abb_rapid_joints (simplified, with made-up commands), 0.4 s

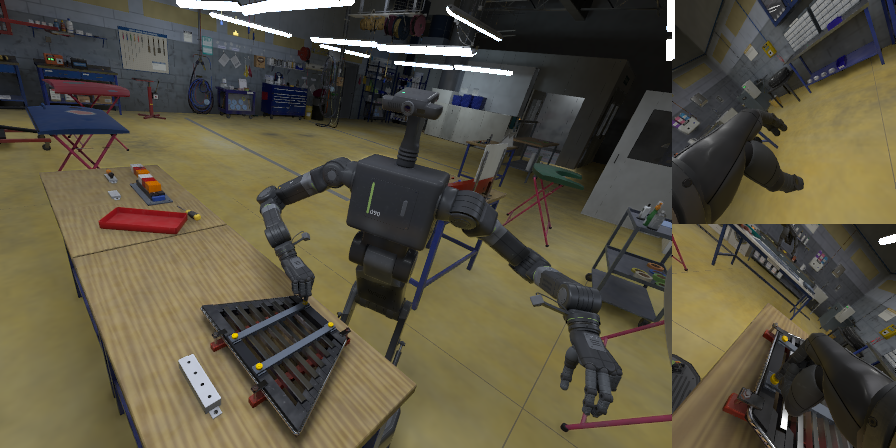R joints -1 56 -24 128 78 -49 -37, 290 -144 929, 8 24 -97, 32 91 26, 0, tips 21 44 80, 17 47 124, 6 43 74, -10 40 67, -22 39 60. L joints -42 47 54 118 57 -48 8, 332 565 1043, 36 9 -93, -90 -24 -37, 77, tips 15 -1 125, 24 -93 126, 6 -93 126, -10 -40 66, -22 -39 60. Torso joints 393. Base. Camera 1014 218 1587, -84 -35 -43, -44 88 15
T_ROB_R: MoveAbsJ [-0.6,56.2,-24.2,127.7,77.6,-48.6,-37.0], v10, fine, tool0;
T_ROB_R: g_MoveTo 0.0;
T_ROB_R: Set_thumb [21.2,44.0,80.4];
T_ROB_R: Set_index [17.3,47.0,124.2];
T_ROB_R: Set_middle [6.1,43.4,74.4];
T_ROB_R: Set_ring [-10.3,40.3,66.6];
T_ROB_R: Set_little [-22.1,39.0,59.8];
T_ROB_L: MoveAbsJ [-41.7,47.2,54.0,117.7,57.0,-47.9,7.8], v10, fine, tool0;
T_ROB_L: g_MoveTo 77.2;
T_ROB_L: Set_thumb [14.8,-1.0,125.0];
T_ROB_L: Set_index [23.8,-93.4,126.1];
T_ROB_L: Set_middle [6.4,-93.0,125.6];
T_ROB_L: Set_ring [-9.7,-40.1,66.1];
T_ROB_L: Set_little [-21.6,-39.2,59.9];
Set_torso [392.5];
Set_base [0.0,0.0,0.0];

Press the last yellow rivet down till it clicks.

T_ROB_R: MoveAbsJ [3.0,59.2,-21.2,132.8,79.8,-51.9,-30.4], v150, fine, tool0;
T_ROB_R: Set_thumb [21.2,44.3,80.5];
T_ROB_R: Set_index [16.8,47.5,124.1];
T_ROB_R: Set_middle [6.2,42.8,74.9];
T_ROB_R: Set_ring [-10.4,40.3,66.5];
T_ROB_R: Set_little [-22.0,39.1,59.7];
T_ROB_L: MoveAbsJ [-41.7,47.1,54.0,117.7,57.1,-47.8,7.7], v10, fine, tool0;
T_ROB_L: g_MoveTo 96.0;
T_ROB_L: Set_thumb [14.8,12.0,122.9];
T_ROB_L: Set_index [23.9,-105.1,124.8];
T_ROB_L: Set_middle [6.4,-106.1,125.6];
T_ROB_L: Set_little [-21.4,-39.2,60.0];
Set_base [0.0,-0.1,0.0];
